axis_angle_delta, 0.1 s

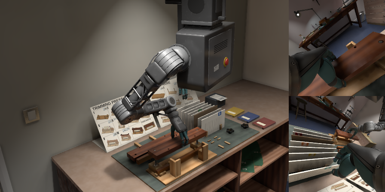R 339 -393 210, 0 0 -100, -57 82 0, 23, tips 15 28 124, 24 66 125, 7 66 125, -10 40 66. L 125 42 146, 0 0 -100, 94 -33 0, 70, tips 18 -3 124, 20 -89 125, 3 -88 125, -10 -40 66. Base. Camera -661 1316 1059, 57 -72 -39, -80 -60 -6

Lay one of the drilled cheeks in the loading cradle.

right position: 0.0 0.0 0.0; gripper: 2.3; thumb: 0.1 0.0 0.0; index: 0.0 0.1 -0.1; ring: 0.0 -0.1 -0.1
left position: 0.0 0.0 -2.4; rotation: -0.73 -0.68 0.00 0.5; gripper: 5.6; thumb: -0.1 -2.2 -0.2; index: 0.0 1.7 -0.1; middle: 0.1 1.6 -0.3; ring: 0.0 0.0 0.0
base: 0.0 0.0 0.0
